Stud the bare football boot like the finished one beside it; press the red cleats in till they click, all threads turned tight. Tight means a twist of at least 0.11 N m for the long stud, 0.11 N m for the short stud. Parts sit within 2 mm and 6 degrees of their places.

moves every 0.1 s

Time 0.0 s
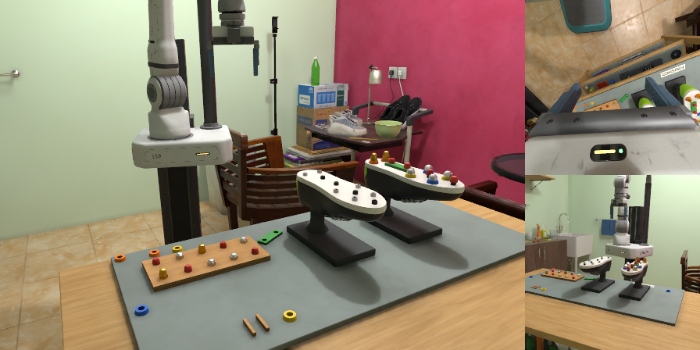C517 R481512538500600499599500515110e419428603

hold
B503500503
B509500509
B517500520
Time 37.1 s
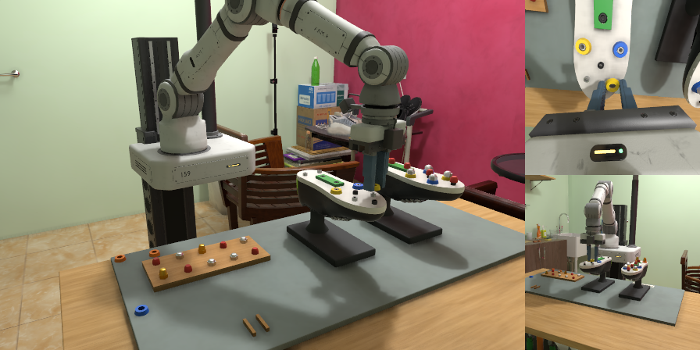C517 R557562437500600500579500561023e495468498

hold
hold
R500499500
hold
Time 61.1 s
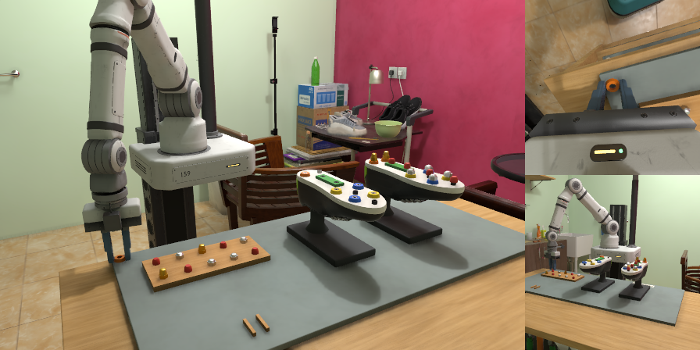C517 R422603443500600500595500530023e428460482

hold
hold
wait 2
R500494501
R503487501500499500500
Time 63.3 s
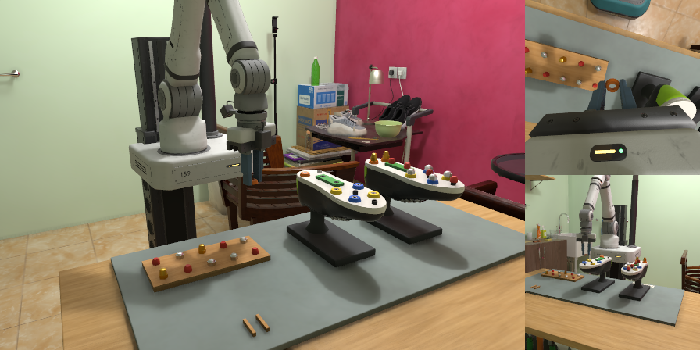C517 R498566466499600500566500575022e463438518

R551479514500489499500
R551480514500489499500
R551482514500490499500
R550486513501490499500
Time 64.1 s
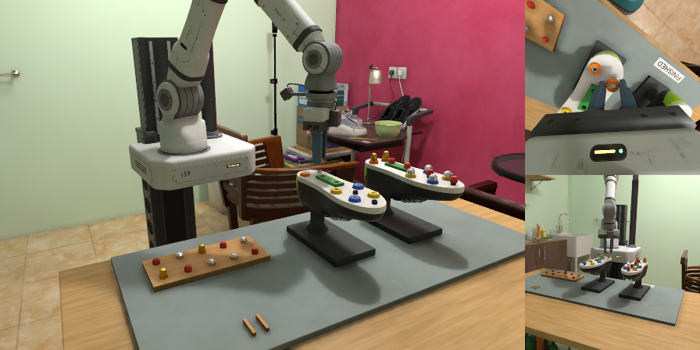C517 R535560478499600500540500592022e478442523

R501509500500497499500
R499505500
hold
hold
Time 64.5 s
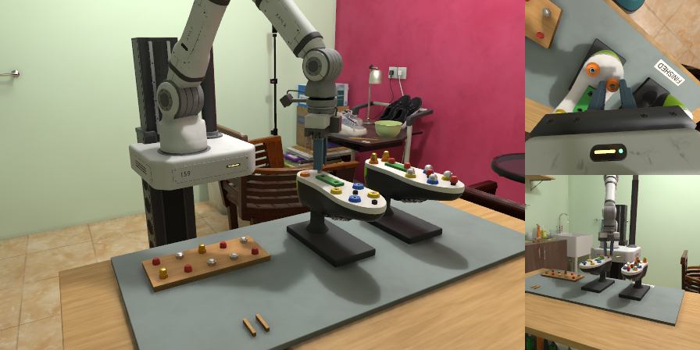C517 R535562478500600500538500593022e480443522

hold
hold
R500502500
R500504500
R500506501
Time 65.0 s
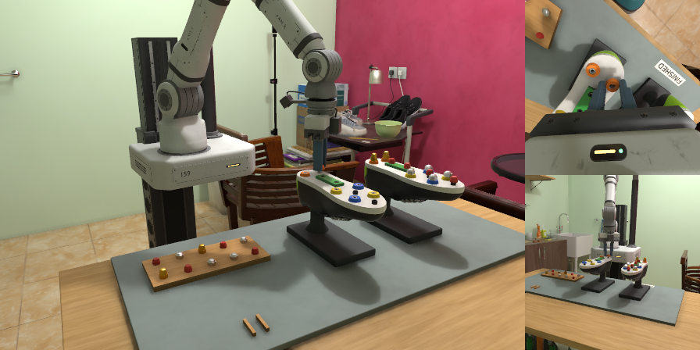C517 R535563478500600500538500593022e480443522

R500505501
R500505500
R500505500
hold
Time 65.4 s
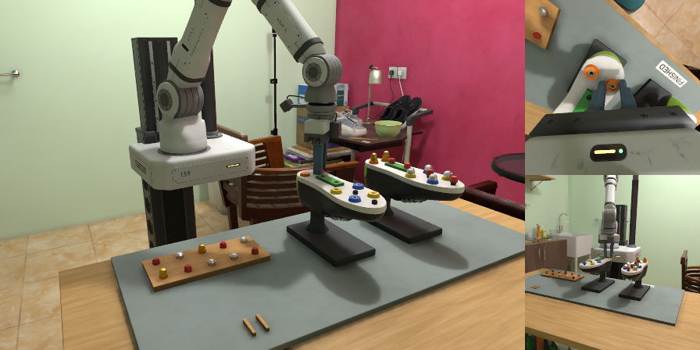C517 R535566478500600500538500593022e481444521

R500501500
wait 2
R500501500500500500510
R500501500500500500508
hold
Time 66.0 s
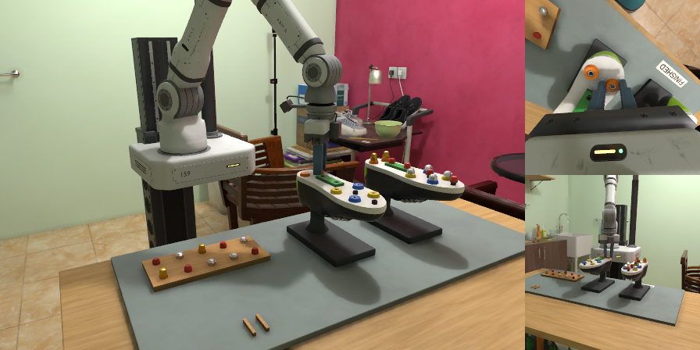C517 R535566478500600500538500593027e481444521

hold
hold
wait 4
R500495499
R498488499500499500500
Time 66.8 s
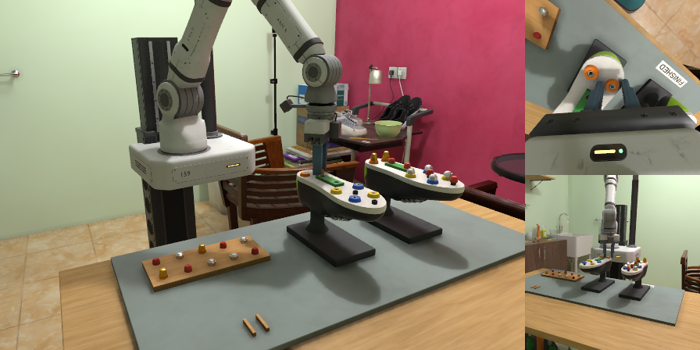C517 R535565478500600500538500593030e481444521

R489480495500493500500
R477478491500486500494
R465490485500478500500
R458505482500471500500
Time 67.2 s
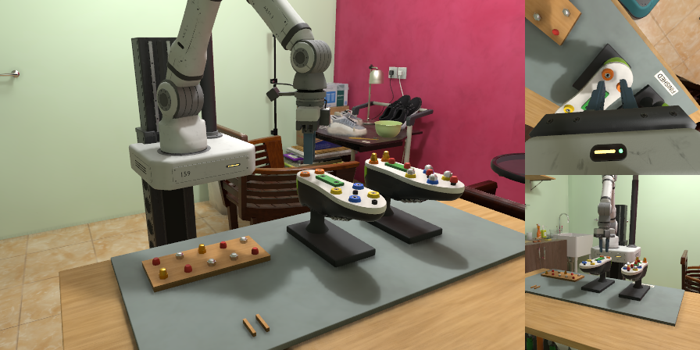C517 R526558474500600500518500598024e473440523

R458520482500469500500
R461530483500469500500
R464536484500469500500
R465537485500469500500
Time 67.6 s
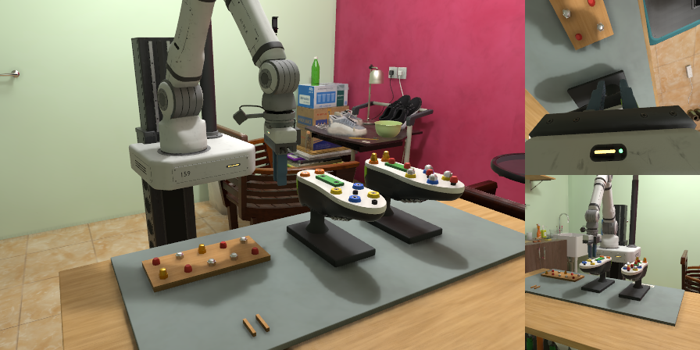C517 R509570466501600500472500596024e470442515

R465537485500469500500
R465536485499468500500
R469533487499468500500
R475528490499470500500
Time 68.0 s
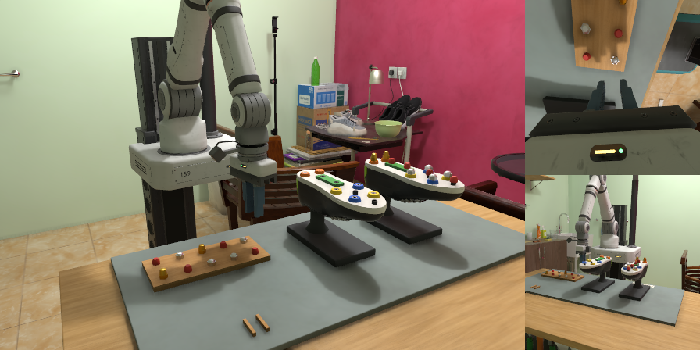C517 R494585459500600501431500572024e469448502

R483521493499476500500
R490514495500483500500
R495507498500491500500
R499503499
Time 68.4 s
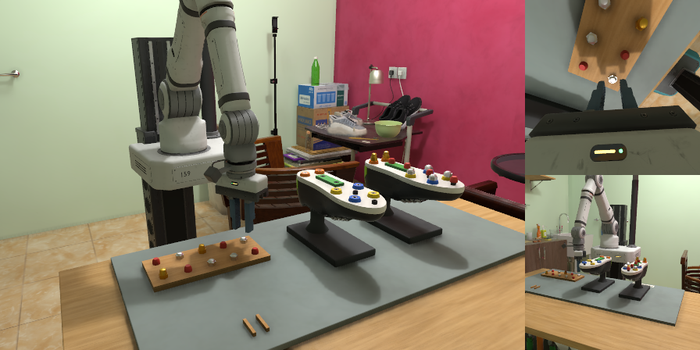C517 R489592456500600500414500551024e468452497

R500501500
hold
hold
R500507501500501500500
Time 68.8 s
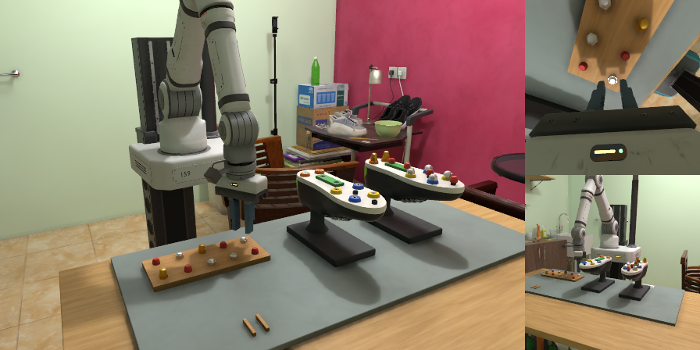C517 R489593456500600500414500552024e468452496

R500514501500502500500
R500515500
R500512500
R500508500
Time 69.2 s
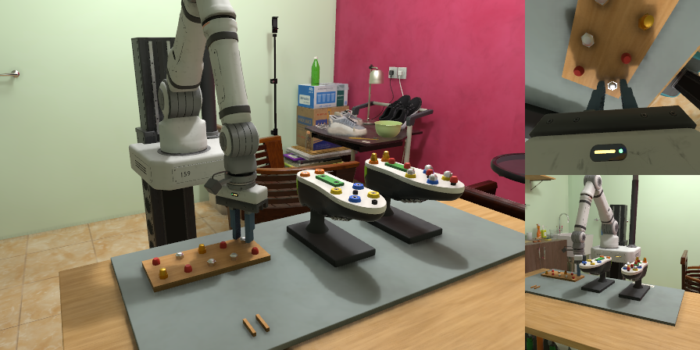C517 R489599457500600500415500553024e470456493

R500505500
hold
hold
R500499500500500500475
R500500500
